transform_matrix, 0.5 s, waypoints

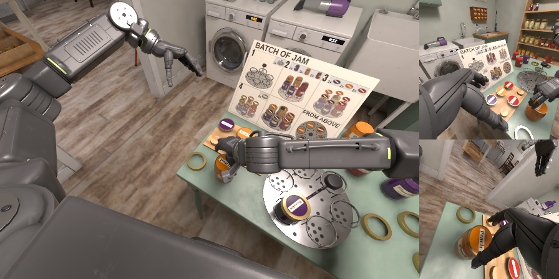R 383 54 121, 1 0 -100, 71 71 0, 80, tips 12 -7 104, 20 86 105, 5 85 105, -8 34 55, -18 33 50. L 529 228 272, -41 -49 -77, -77 64 0, 81, tips 13 11 103, 18 -89 104, 4 -89 105, -10 -90 102, -24 -87 86. Base. Camera 123 24 600, 54 17 -82, 30 -95 0
right matrix: -0.706 0.708 0.006 0.383 0.708 0.706 0.000 0.054 -0.004 0.004 -1.000 0.121; gripper: 0.080; thumb: 0.012 -0.007 0.104; index: 0.020 0.086 0.105; middle: 0.005 0.085 0.105; ring: -0.008 0.034 0.055; little: -0.018 0.033 0.050
left matrix: -0.490 -0.767 -0.413 0.529 -0.588 0.641 -0.493 0.228 0.643 0.002 -0.766 0.272; gripper: 0.081; thumb: 0.013 0.011 0.103; index: 0.018 -0.089 0.104; middle: 0.004 -0.089 0.105; ring: -0.010 -0.090 0.102; little: -0.024 -0.087 0.086
base: 0.000 0.000 0.000

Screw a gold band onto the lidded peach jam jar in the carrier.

right matrix: -0.580 0.815 -0.005 0.396 0.815 0.580 0.006 0.111 0.008 -0.001 -1.000 0.141; thumb: 0.013 -0.009 0.104; index: 0.020 0.088 0.105; middle: 0.005 0.087 0.105; ring: -0.008 0.034 0.056; little: -0.018 0.033 0.049
left matrix: -0.489 -0.767 -0.417 0.528 -0.586 0.642 -0.494 0.228 0.646 0.003 -0.763 0.273; middle: 0.004 -0.090 0.105; ring: -0.011 -0.090 0.102
